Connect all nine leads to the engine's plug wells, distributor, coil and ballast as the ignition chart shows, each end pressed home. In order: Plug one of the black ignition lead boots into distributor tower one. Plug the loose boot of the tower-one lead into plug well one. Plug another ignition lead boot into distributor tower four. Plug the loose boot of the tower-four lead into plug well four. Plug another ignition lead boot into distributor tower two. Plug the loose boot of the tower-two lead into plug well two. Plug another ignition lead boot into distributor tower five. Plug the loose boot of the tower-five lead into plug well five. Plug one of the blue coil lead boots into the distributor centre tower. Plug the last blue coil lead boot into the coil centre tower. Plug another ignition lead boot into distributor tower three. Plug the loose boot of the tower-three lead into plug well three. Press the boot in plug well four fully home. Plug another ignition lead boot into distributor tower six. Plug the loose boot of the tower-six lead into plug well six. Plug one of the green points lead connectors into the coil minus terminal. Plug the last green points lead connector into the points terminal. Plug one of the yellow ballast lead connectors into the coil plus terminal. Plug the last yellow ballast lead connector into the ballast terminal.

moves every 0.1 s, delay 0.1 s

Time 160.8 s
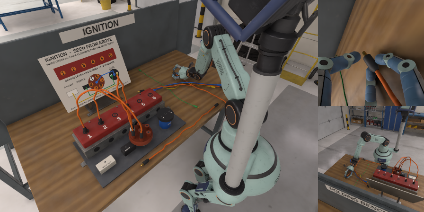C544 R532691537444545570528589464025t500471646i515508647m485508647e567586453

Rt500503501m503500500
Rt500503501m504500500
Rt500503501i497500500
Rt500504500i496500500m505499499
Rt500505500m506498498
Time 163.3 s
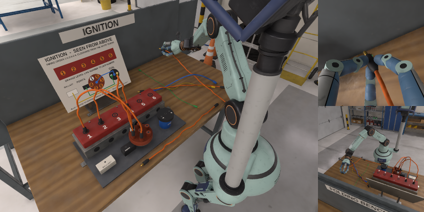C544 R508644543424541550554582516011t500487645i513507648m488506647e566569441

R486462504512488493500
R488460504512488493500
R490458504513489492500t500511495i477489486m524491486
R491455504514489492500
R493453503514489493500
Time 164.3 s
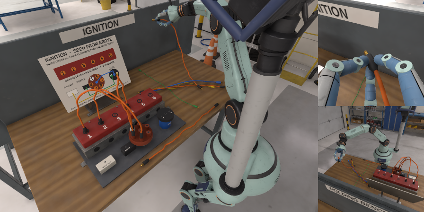C544 R500591543416541536552541575011t500487645i512508648m487506648e567562435

R507447489513490496500
R509448485513489496500
R513452480513489495500t500510495m526492485
R517454476513489495500
R521460472513488495500t500512494i478487486m523488486
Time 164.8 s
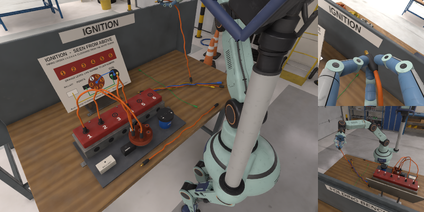C544 R505566535414540530540518590011t500487645i512508648m487506648e570559433

R524465468513488495500
R528474464512488495500
R528483463511489495500
R518491476507493496500
hold
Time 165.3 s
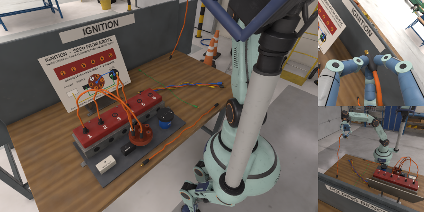C544 R519551516412543522521492598011t500487645i512507647m486505648e576548419

hold
hold
hold
hold
hold
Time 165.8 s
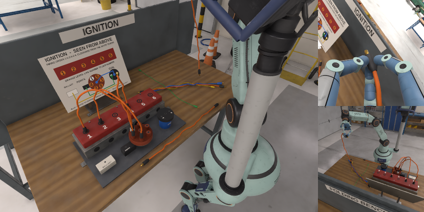C544 R519551516412543521520493598011t500487645i511507647m486505648e576548420

R500500500
hold
hold
hold
hold
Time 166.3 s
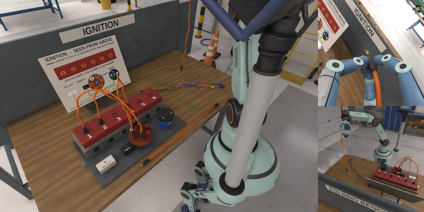C544 R519551516412543521520493598011t500487645i511507647m486505648e576548420

hold
hold
hold
hold
R515501482505496498500
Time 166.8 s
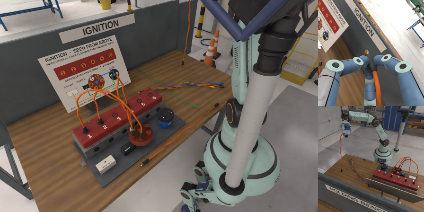C544 R519551516412543521520493598011t500487645i511508647m486505648e576548420

R529502463510492496500
R534504454511491496500
R532510455511491496500
R531514457511491496500
R530515458510491497500
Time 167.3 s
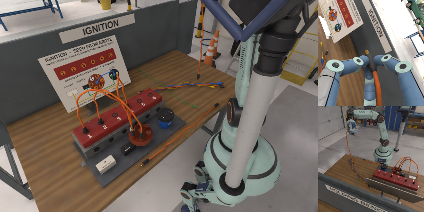C544 R534554496412544518507474596011t500487645i511508647m486504648e579539402

R530516457510491497500
R530516456510491497500
R530515456511490497500
R530515456512489497500
R528516456512488497500
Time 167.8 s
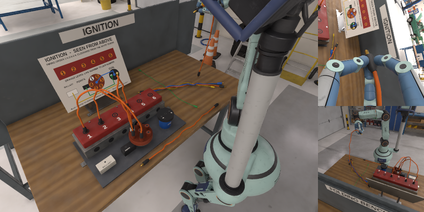C544 R550563473411543513491455589011t500487645i511508647m486504648e577535385

R525517455512487497500
R517520458512485496500
R507524463510484495500
R495532471507483494500
R484538478504482492500
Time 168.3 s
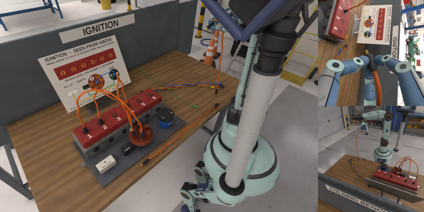C544 R559574451411547501468438572011t500487645i511508647m486504648e573534375

R474541486502483490500
R469541491501485488500
R465542491501486488500
R464540491502487488500
R464539490503487488500
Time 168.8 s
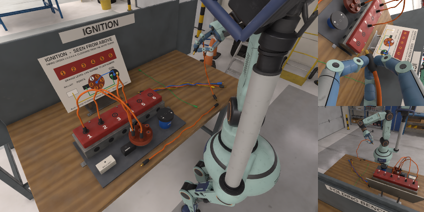C544 R544597443425562478438445556011t500487645i511508647m486504648e574534375

R463538488504487489500
R462536486506488490500
R462535484507488490500
R461534482508488491500
R461532481509487492500
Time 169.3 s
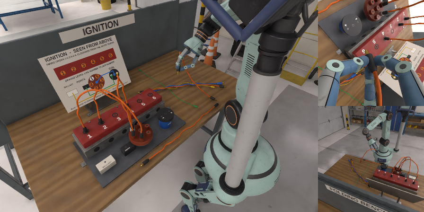C544 R524618435446578468417455533011t500487645i511508647m486504648e575534377

R460530477510487494500
R460528474511488496500
R461525472511488497500
R461523470512487499500
R461521467511487501500
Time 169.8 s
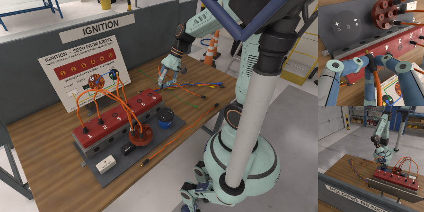C544 R503634421462588473408461502011t500487645i511508647m486504648e573535380

R462520465511488502500
R465519463511488503500
R467520461510488505500
R470523463508490505500
R475527468506492505500
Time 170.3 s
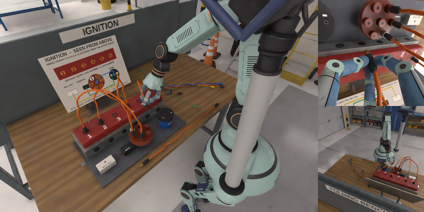C544 R483646402463591482413459473011t500487645i511508647m486504648e568536382

R484528480503495503500
R492526491501498501500
R497515498
R499505500
hold
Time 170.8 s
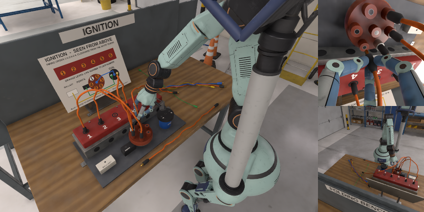C544 R477658394462591483416458465011t500487645i511508647m486504648e558539385

hold
R500500500
hold
hold
hold
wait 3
